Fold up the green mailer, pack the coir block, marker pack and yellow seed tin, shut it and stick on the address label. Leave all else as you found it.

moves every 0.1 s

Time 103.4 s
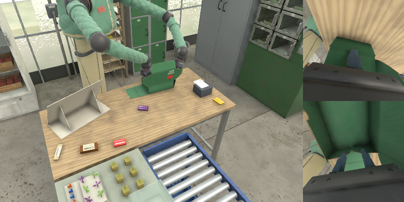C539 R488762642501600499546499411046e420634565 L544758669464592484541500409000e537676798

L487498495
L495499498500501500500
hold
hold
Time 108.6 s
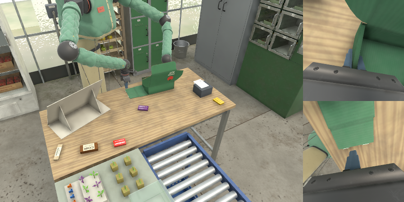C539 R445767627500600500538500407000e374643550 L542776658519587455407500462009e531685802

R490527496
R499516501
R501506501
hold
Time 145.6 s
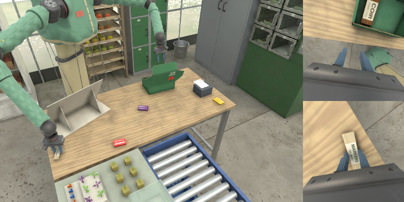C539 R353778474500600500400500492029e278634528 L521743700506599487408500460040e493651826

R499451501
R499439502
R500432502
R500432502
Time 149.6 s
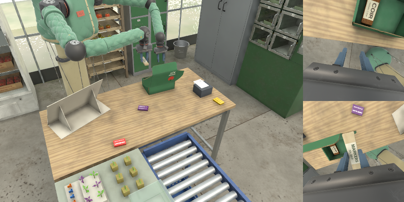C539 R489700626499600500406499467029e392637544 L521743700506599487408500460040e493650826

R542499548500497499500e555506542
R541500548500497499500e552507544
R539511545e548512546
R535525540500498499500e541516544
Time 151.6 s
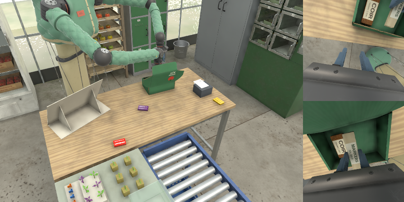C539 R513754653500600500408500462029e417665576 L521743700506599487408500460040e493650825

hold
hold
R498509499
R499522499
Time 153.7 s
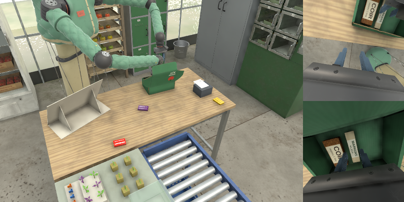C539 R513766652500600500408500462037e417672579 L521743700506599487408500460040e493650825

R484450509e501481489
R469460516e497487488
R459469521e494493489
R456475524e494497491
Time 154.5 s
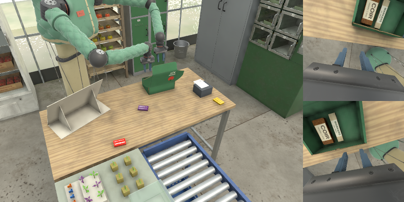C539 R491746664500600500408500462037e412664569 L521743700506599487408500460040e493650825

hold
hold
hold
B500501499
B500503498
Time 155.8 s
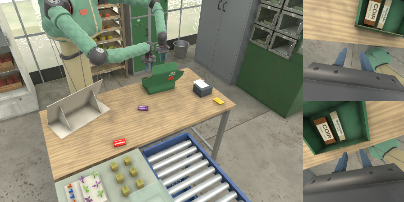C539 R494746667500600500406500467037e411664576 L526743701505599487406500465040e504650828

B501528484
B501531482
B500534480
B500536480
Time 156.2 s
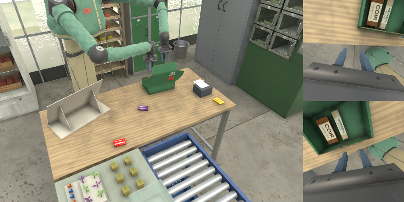C539 R498746669500600500404500472037e409664583 L531743702504599487405500470040e516650830

B501537479
B501540477
B501542476
B501543475
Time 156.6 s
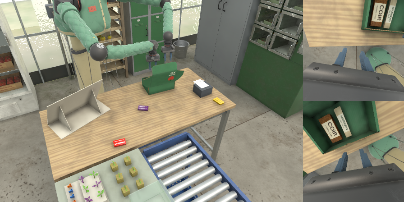C539 R503746673500600500402500478037e409664593 L538743703503599486403500476040e532650832

B501545473
B501547472
B501549471
R499498501 B501550471
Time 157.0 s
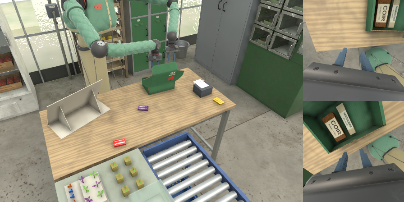C539 R508746676500600500401500486037e408664604 L546743703502599486401500484040e550650832

B501551471
B501552470
B501554469
B502555468
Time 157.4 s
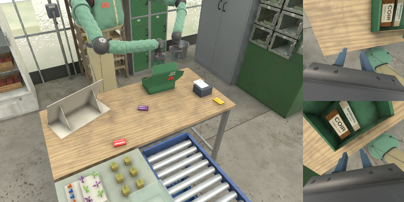C539 R515746680500600500400500495037e409664616 L555743704501599486400500493040e571650831

B502554468
B501555468
B501556468
B502557467
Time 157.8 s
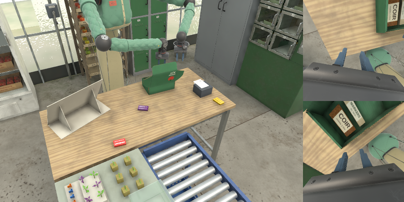C539 R523746683500600500400500504037e411664630 L565743702500599486400500502040e593650828

B502556468
B501556468
B501555468
B502557467
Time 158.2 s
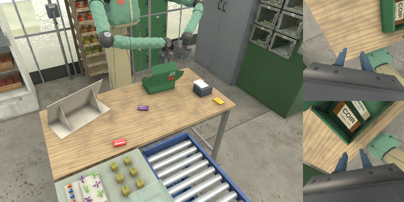C539 R531746685500600500401500514037e415664643 L575743701498599486401500512040e614650823

B502556467
B501555467
B501553469
B501554469
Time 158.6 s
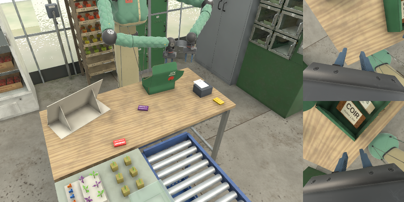C539 R539746686500600500403500523037e419664655 L584743698497599486402500521040e635650816

B502554469
B501551470
B501551471
B501549472
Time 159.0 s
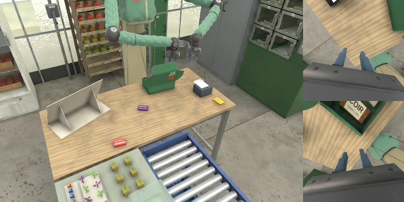C539 R547746687500600500405500532037e425664667 L593743694496599487405500530040e654650807

B501546473
B501546473
B501544474
B501543475
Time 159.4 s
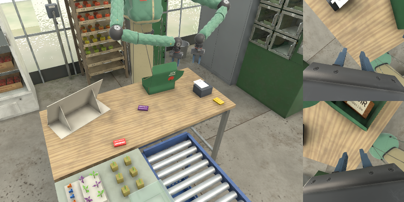C539 R553746687500600500408500539037e430664676 L600742691495599487407500537040e670650798

B501539477
B501539478
B501536479
B500533481
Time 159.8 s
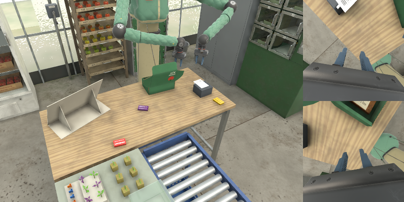C539 R559746686500600500411500545037e435664684 L606743687494599487410500543040e682650790

B500531482
B500529483
B501525485
B501524486
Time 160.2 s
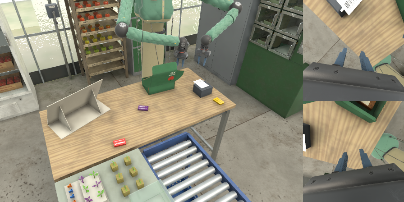C539 R564746686500600500413500549037e440664689 L610743684493599488412500548040e692650783

B500521488
B500518490
B500515491
B500513492
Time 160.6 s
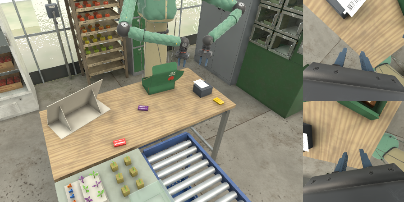C539 R566746685500600500415500552037e443664693 L613743682493599488414500550040e697650778

B500510494
B500507496
B500504498
hold
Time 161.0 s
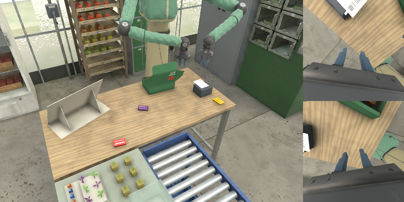C539 R567746685500600500415500553037e444664694 L614743681493599488414500551040e700650777

hold
hold
R499501501 L499501501
R499507501e505511500 L499507501e497512496
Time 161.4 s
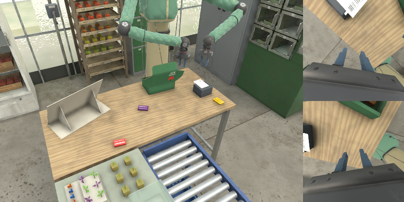C539 R567746685500600500415500553037e444664694 L614743681493599488414500551040e700650777

R499516501e505520500 L499516501e497520496
R499523501e505526501 L499523501e497526495
R500525500e505526501 L499525500e496526495
R499523501e505525501 L499522501e497525495
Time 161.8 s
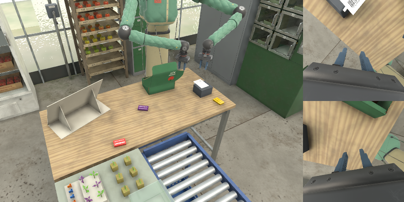C539 R568756685500600500415500553037e444673694 L614752681493599488414500551040e700658776

R498521501e504524500 L499521502e497524496
R498518501e504523500 L499518502e497523496
R499518501e505523500 L499519502e497524496
R500518501e505523500 L499518501e497524495
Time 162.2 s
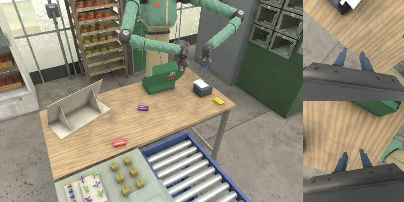C539 R567765685500600500415500553037e444682694 L614761682493599488414500551040e700667777

R499518501e505523500 L499518500e497524495
R499513501e504519499 L499513500e498521496
R499507501e504513499 L499507501e498514496
hold
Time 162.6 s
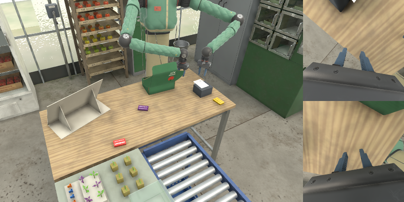C539 R567771685500600500415500553037e444689694 L614768681493599488414500551040e700675777

hold
hold
hold
R499487500 L499487499500499500500
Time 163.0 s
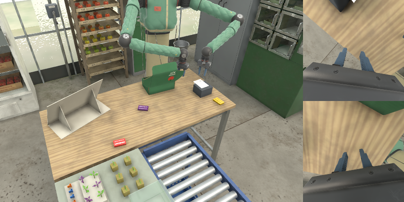C539 R567771685500600500415500553037e444689694 L614767681493599488414500551040e700675777

R499472500 L500474495500498500505
R496455500500499500500e498478493 L504465482501493500500
R490446499500498500500e491473493 L508465468502486500512
R474450491500495500500e477473496 L511475454502481500500
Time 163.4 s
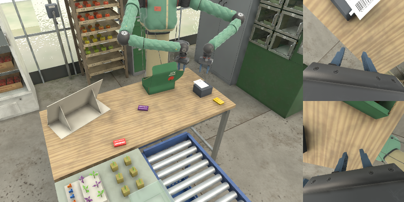C539 R566755684500600500415500552037e441680692 L616755674494599489409499542052e699671773

R457464485500491500500e463477501 L512488445503478500506
R445480481500488500500e455482506 L513497442503476500500
R440491480501486500500e452489511 L514498441503475499507
R439497480500486500500e451491514 L515499442503475499500
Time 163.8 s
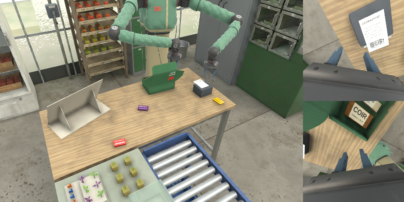C539 R548745678500600500408500540037e421671694 L621753653496600491401498513065e690672759

R440497481500486500500e455491515 L515498443503476500507
R440497481500486500500e456491517 L516498443502476500500
R440497481500486500500e459492518 L515498442502476499507
R439497480500487500500e461491519 L514499442502476499500
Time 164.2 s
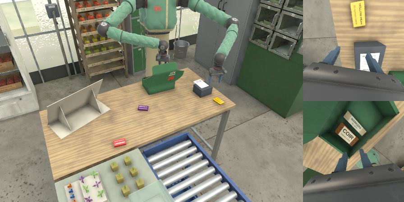C539 R520744668501600500402501517037e399666702 L629753625499600496404498474079e677673743

R439498479500487501500e464491519 L514503444502477499504
R439498479500486501500e466493520 L513514451502479499500
R439498480500486500500e468495521 L510527460502482499500
R439497480500486500500e470494521 L507532476501489499500
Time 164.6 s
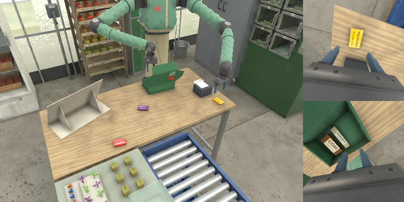C539 R495744659500600500400500498037e382662712 L634759603499600501416500446083e656676727

R439497480500486500500e473493520 L503526491499496499500
R439497480500486500500e475495520 L502516500
R441496480500487500500e478496519
R443496481499487501500e483497516
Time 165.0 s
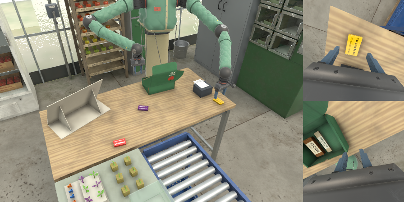C539 R469743650501600501403501478037e368658723 L634766601500600500418500443083e651680724

R445497481499487501500e487498513
R456498485500490500500e492499508 L501500501
R468498489500493500500 L501499501500499500500
R485498495500496501500
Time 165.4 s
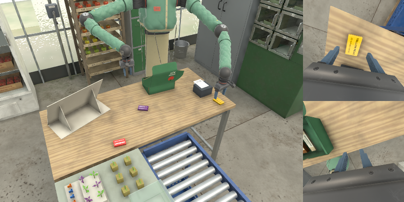C539 R451743643501600500407501464037e361656730 L634767601500600500418500443083e651680724

hold
R501498501
hold
hold
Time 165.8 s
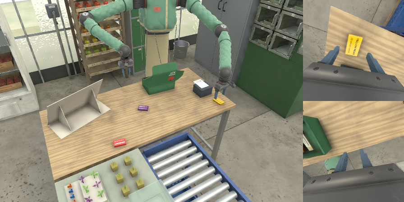C539 R448743642500600500407500462037e361656730 L635767601500600500418500442083e651680724

hold
R502499502
R503499502
hold
hold
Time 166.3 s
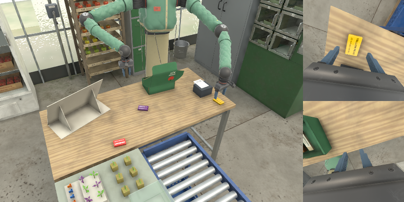C539 R449743642500600500407500462037e361656730 L634766601500600500418500442083e651680724

hold
L501511501
L502524501
L501530501
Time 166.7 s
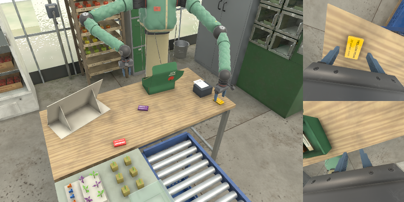C539 R449743642500600500407500462037e361656730 L635773600500600500418500442083e648682724

L501526501
L501517502
hold
hold
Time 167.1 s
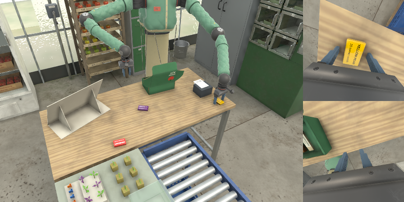C539 R449743642500600500407500462037e361656730 L635780600500600500418500442083e644686723

hold
hold
L500498502500500500462
hold
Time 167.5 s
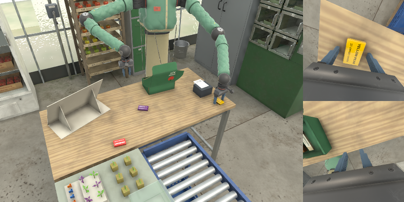C539 R449743642500600500407500462037e361656730 L635779600500600500418500442083e644686723

R501498501
hold
hold
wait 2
L500498502500500500495
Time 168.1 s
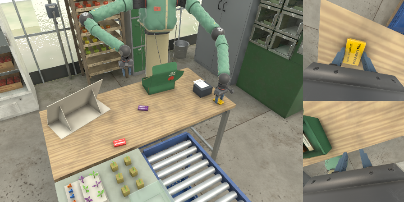C539 R449743642500600500407500462037e361656730 L635779600500600500418500442049e644686723

hold
hold
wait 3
L501485501
L501471501
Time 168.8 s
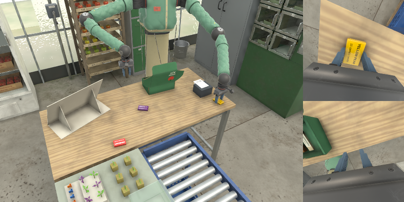C539 R449743642500600500407500462037e361656730 L635778600500600501418501442049e645685723

L501453501
L499443504
L495439509500500501500
L488443519500501501500
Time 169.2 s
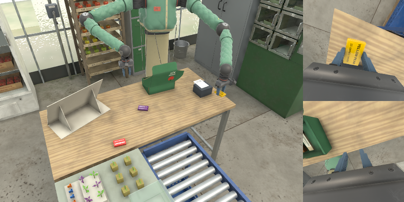C539 R449743642500600500407500462037e361656730 L634760601501600500418501442049e656675726

L478459533
L470478545501502500500
L464492552501502500500
L462497553501502501500
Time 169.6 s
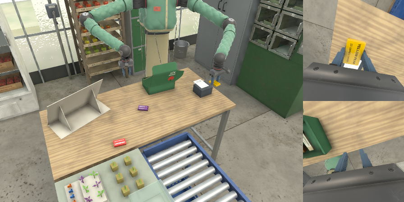C539 R449743642500600500407500462037e361656730 L622745618501600500417501444049e670670735

L462500554501502501500
L462500555501503501500
L462501555
L462501554501502501500
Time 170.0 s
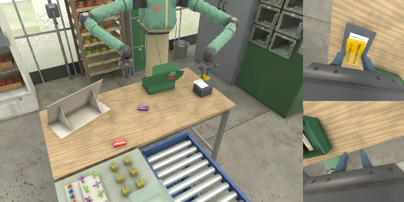C539 R449743642500600500407500462037e361656730 L606745640500600500415500447049e678672744

L463501554500502500500
L461500555500503500500
L462500554
L462500551501502501500
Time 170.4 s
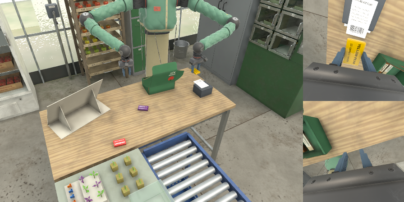C539 R449743642500600500407500462037e362656730 L590745662501600499414500450049e682674749

L456501547501503501500
L451500538501503500500
L444500521501503500500
L439500504
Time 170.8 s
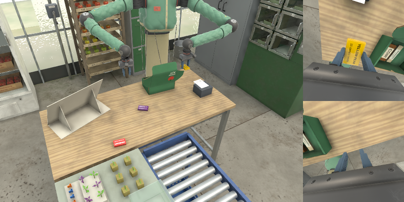C539 R449743642500600500407500462037e362657730 L570745677500600500412500453049e676677744

L438499489500502500500
L442499480500503500500
L443498475500503501500
L445498474499502501500
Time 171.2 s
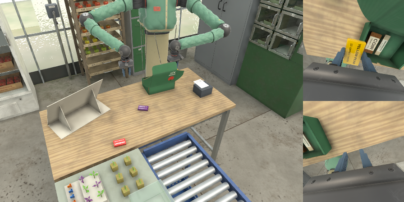C539 R449743642500600501407500462037e362656730 L544745669500600501410501456049e656681728

L444498474499502501500
L443498474499502500500
L444498474499502500500
L445499474499502500500
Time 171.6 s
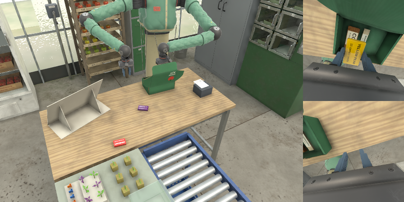C539 R449743642500600500407500462037e362656730 L520745658500600501409501459049e633682715

L446505474499502501500
L452512478499502501500
L469519486
L486522494499501500500
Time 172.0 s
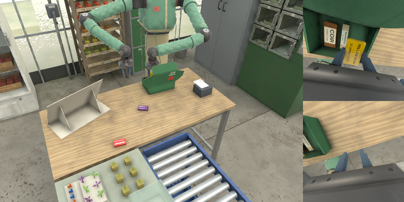C539 R449743642500600500407500462037e362656729 L500750648500600501408500461049e612683709

L499515499
L502505501
hold
hold
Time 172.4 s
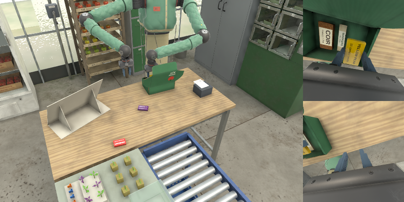C539 R449743642500600500407500462037e362656729 L500755648500600500408500462049e610685709

hold
hold
L502498501
L503498501
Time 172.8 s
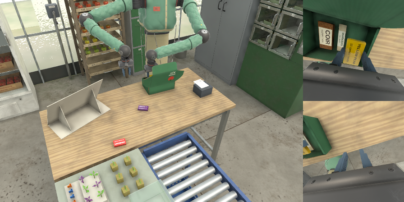C539 R449743642500600500407500462037e362656730 L499755648500600500408500462049e610685709

hold
hold
hold
L501510501
